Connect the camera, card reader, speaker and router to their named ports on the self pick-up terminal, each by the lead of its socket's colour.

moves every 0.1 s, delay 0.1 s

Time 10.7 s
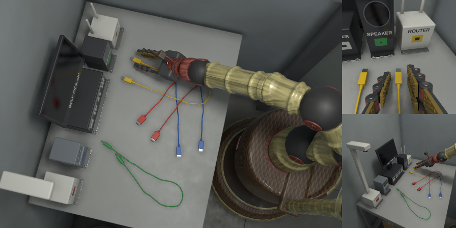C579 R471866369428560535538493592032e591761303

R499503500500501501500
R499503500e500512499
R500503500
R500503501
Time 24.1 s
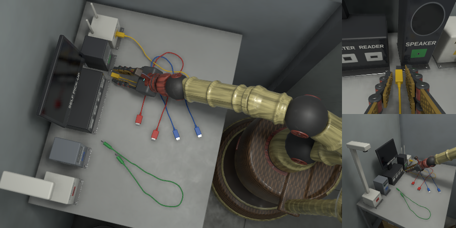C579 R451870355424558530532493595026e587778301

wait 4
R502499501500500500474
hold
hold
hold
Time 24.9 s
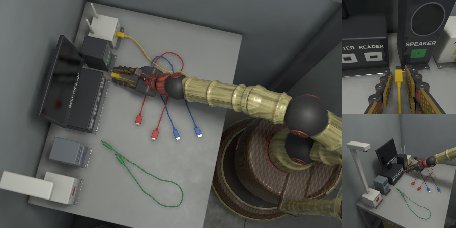C579 R451870355424558530532492595026e587778301

hold
hold
hold
hold
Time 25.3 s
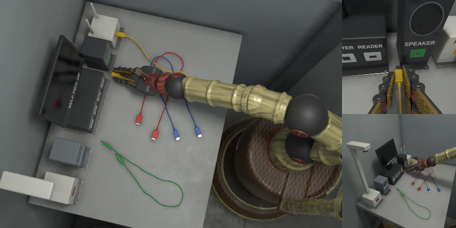C579 R451870356425558530532492594015e587778301

hold
hold
hold
R501499499499499500500
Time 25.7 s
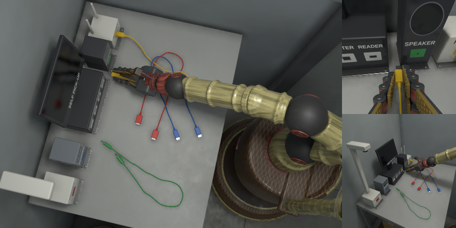C579 R451870356425558530532492594015e587778301

hold
hold
hold
R502492499
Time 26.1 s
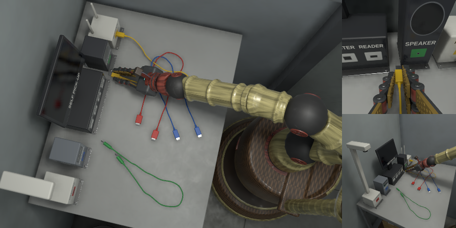C579 R451870356424559529531493595015e586776301

R504483498
R506472496
R508467492
R508466481500498500500
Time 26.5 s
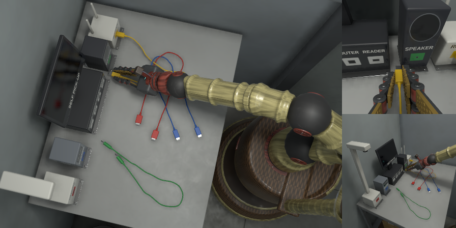C579 R452865355424559529531493595015e588770300

R507471469500497500500
R504481458500496500500
R500492453500496500500
R493507464499496500500
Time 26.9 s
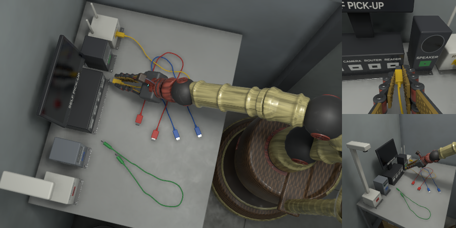C579 R455853342423558527528493596015e595762296

R487517479499497500500
R486521492
R490515499500499500500
R496506501
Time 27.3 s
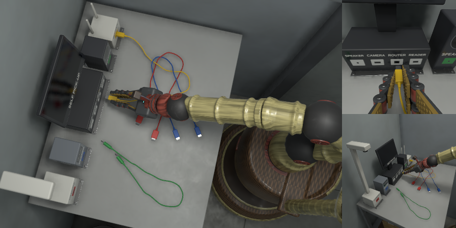C579 R450860331423559523524493597015e593771295

hold
hold
hold
hold
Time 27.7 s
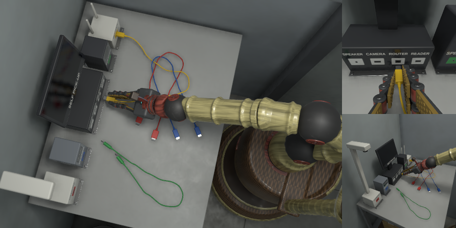C579 R449861331423559523524493597015e593772295

hold
R500498501
R498498502
R497498502500499501500
R496499502
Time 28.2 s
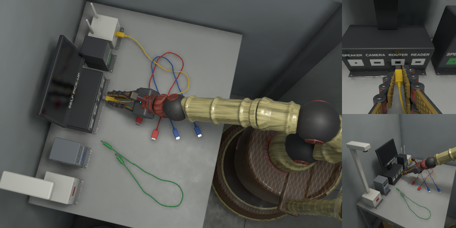C579 R448861332423559523523493597015e592771296

R497498502
R497498502
R497498501
R496498501
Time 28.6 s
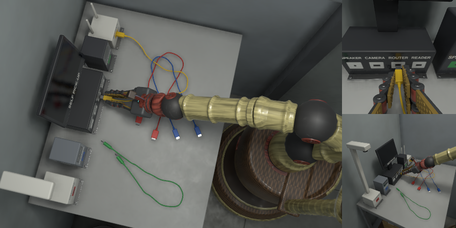C579 R446861332422558522523493597015e590772296

R496498502
R496497502
R496497502
R495497502
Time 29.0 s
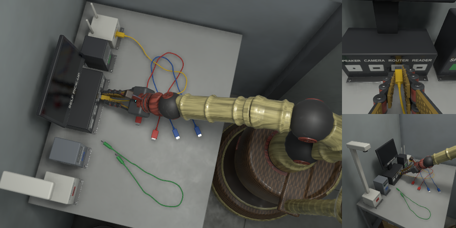C579 R444861333422559522523493597015e588771297

R495497502
R494497502
R493497502
R493497503
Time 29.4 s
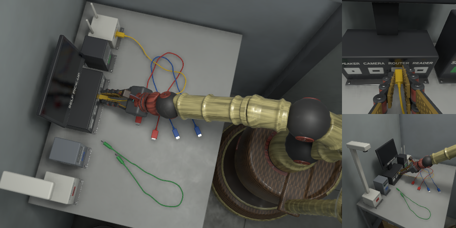C579 R442861333423559523523493597015e586771297

R491497503
R489498504
R500499501500500500500
R500499501500500501500
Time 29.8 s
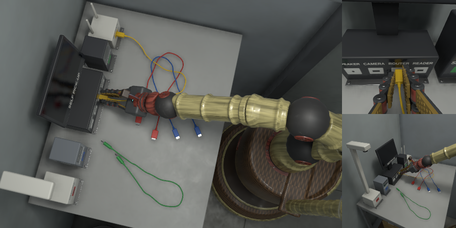C579 R442861333423560523523493597014e583769298

R500499501
hold
hold
hold
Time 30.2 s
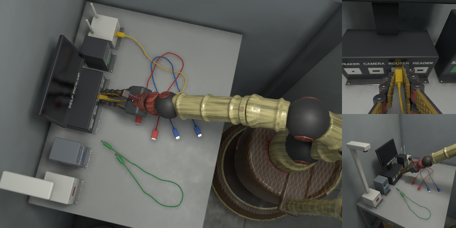C579 R442861333423560523523493597014e585770297

R500498501500500502500
R501498501
R502497501
hold
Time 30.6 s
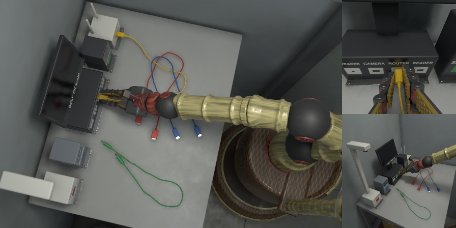C579 R442861333422559523523493597014e586771297

hold
hold
R502497500500500501523
hold
hold
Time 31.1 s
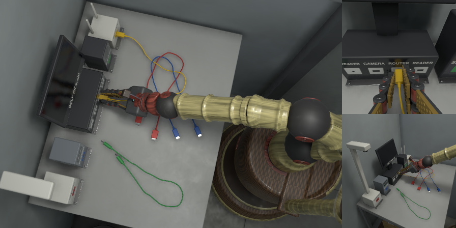C579 R442861333422559522523493597014e586771297

hold
hold
hold
hold
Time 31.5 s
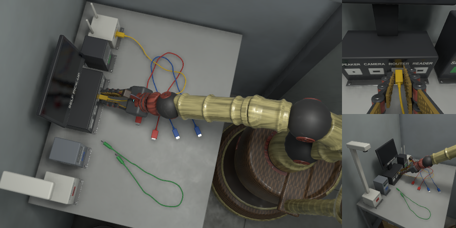C579 R443861333422558523523493597022e587771297

hold
R502498501500499500500
R507490500500497500500
R512482499501495500500
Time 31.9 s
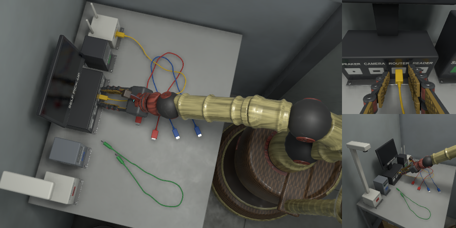C579 R443861333422558522523493597038e587771297

R516477497501491501500
R518478496501486501500
R518484496500483502500
R516491496500482502500
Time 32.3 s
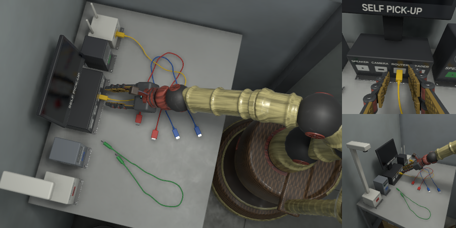C579 R449852332419557513510492599038e589756298

R515495496500481502500
R514496496500481503500
R514499496500481503500
R513501496500480502500
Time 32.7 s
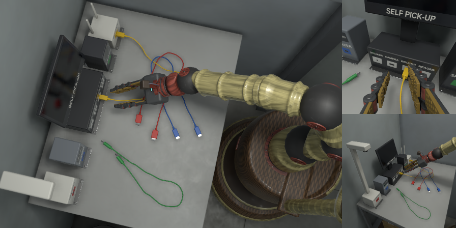C579 R456850330416554488480490598038e588750302

R512501496500480502500
R511501497500481501500
R511501496500481501500
R511500496501481500500
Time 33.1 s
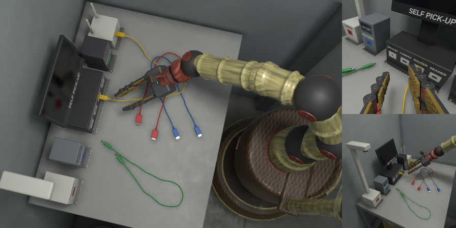C579 R460851328421552468457489590038e585751307

R511500496501481499500
R511499496502480499500
R511500495502480499500
R510500495503481499500
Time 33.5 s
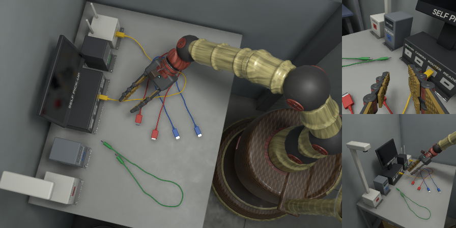C579 R465852327433554449433488574038e579752313

R510501495503482498500
R510502495503481498500
R510505495504481498500
R509510495504482499500
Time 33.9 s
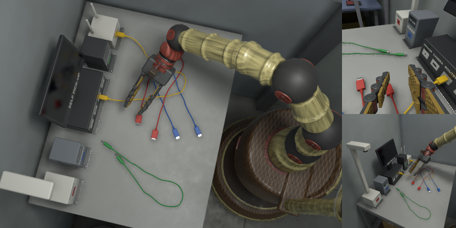C579 R469853325451558435416487552038e573755318

R508516495503484499500
R507521496503486499500
R505522497502490500500
R503519498501495500500
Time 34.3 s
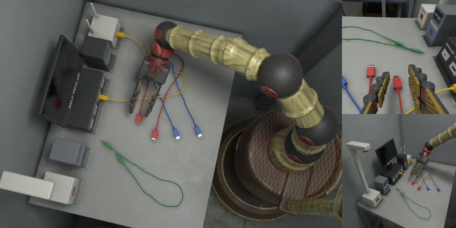C579 R472860323469563429405487530038e565759322

R502511499
hold
hold
hold
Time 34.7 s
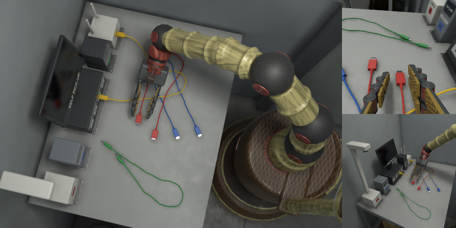C579 R472866323472563428404487525038e562761324

hold
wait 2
R500498499
hold
hold
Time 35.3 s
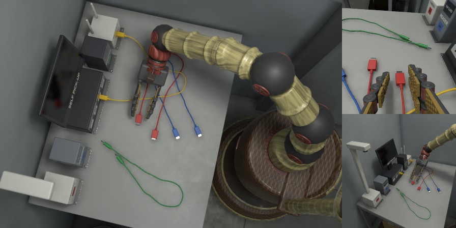C579 R472865322472564428404487525038e562761324

hold
R501500500500499500493
R500501499500498500500
R498502499500497500500
R498503499500497500500
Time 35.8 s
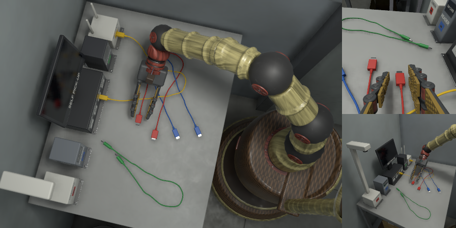C579 R472866322474564427404487523038e561762324

R499503499500498500500
R499503499500498500500
R499503499500498500500
R499504499500498500500
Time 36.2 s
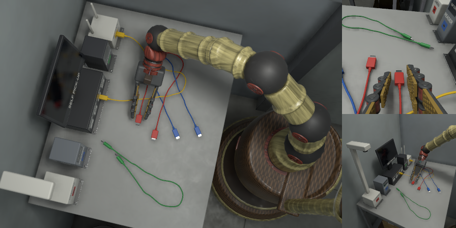C579 R471868322477564427403487520031e559764325

R500503499
R500503500500499500500
R500503500
R500503500
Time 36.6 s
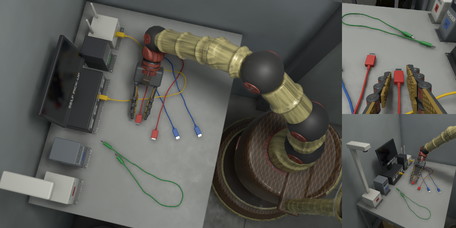C579 R470871322478564426402487518031e556765326

R501502499
R502502499
R502502500
R501498500
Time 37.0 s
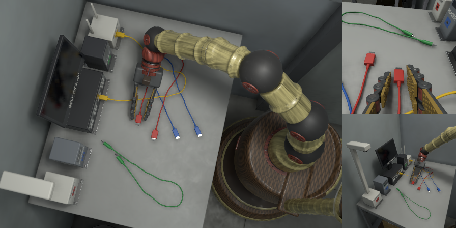C579 R470872322478564426402487518031e556766327

hold
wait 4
R501499500500500500469
hold
hold
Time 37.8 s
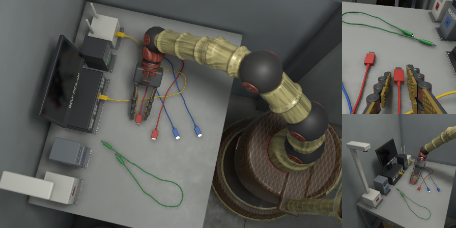C579 R470872322478564426402487518031e556766327

hold
hold
R502499499
hold
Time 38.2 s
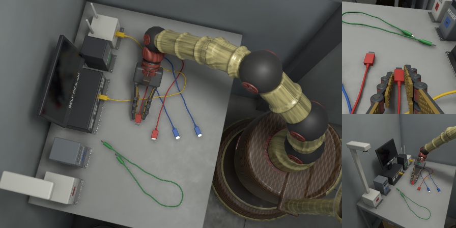C579 R470871322478564426402487518021e556766327

hold
hold
hold
R500491499500501500500
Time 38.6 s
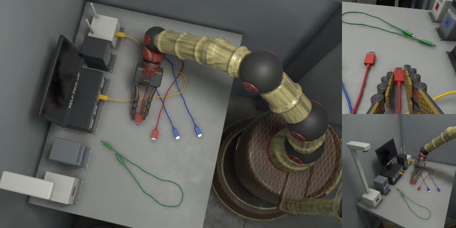C579 R470871322478564426402487518020e556766327

R499482498500503500500
R495473493501507500500
R490470487502510500500
R482472479503514500500
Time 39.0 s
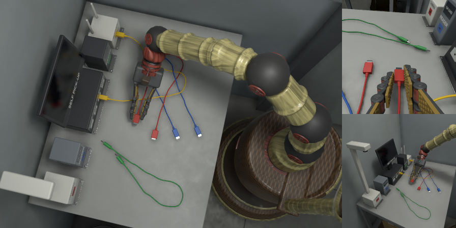C579 R468862319471565429404487527020e562760321

R476476474503517499500
R473483469503518499500
R471488468503519499500
R470493468503519499500
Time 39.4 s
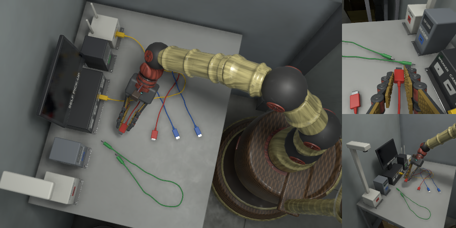C579 R456855306456568442414487550020e569754310

R470495469503519498500
R472496471503519498500
R476497476503519499500
R480497482502519499500
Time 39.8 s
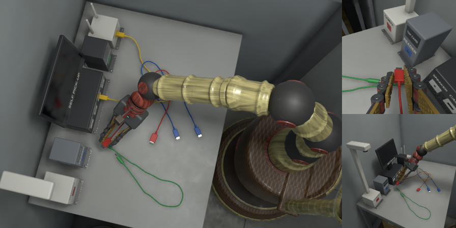C579 R445854295445572456428487568020e571752303

R484497488501519500500
R489497494500518500500
R493497500500518501500
R498497507500519501500
